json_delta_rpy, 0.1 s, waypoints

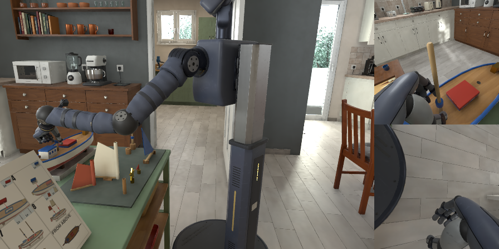R 88 -339 417, -56 -15 -81, 83 -6 -56, 31, tips 15 24 124, 21 70 125, 4 70 125, -12 70 122, -28 73 110. L 506 594 898, 22 -46 -86, -93 -36 -4, 20, tips 15 -22 124, 15 -71 125, 7 -43 74, -10 -40 66, -22 -39 59. Base. Camera -662 956 1286, 67 -69 -27, -72 -70 1

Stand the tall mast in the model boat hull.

{"right": {"position": {"x": -1.0, "y": 0.0, "z": 0.4}, "rotation": {"roll": 0.2, "pitch": -0.7, "yaw": 0.0}, "thumb": {"thumb_x": 0.1, "thumb_y": -0.3, "thumb_z": 0.1}, "index": {"index_x": 0.0, "index_y": 0.2, "index_z": 0.0}, "middle": {"middle_x": 0.0, "middle_y": 0.2, "middle_z": 0.1}, "ring": {"ring_x": 0.0, "ring_y": 0.8, "ring_z": 0.0}, "little": {"little_x": 0.3, "little_y": 0.1, "little_z": 0.0}}, "left": {"position": {"x": -11.3, "y": 27.9, "z": 31.7}, "rotation": {"roll": 0.4, "pitch": -0.1, "yaw": 0.0}, "thumb": {"thumb_x": 0.1, "thumb_y": 0.0, "thumb_z": 0.0}, "index": {"index_x": -0.1, "index_y": -0.3, "index_z": -0.1}, "middle": {"middle_x": 0.0, "middle_y": -0.2, "middle_z": -0.2}, "ring": {"ring_x": 0.0, "ring_y": 0.1, "ring_z": 0.0}, "little": {"little_x": 0.2, "little_y": 0.0, "little_z": 0.0}}}
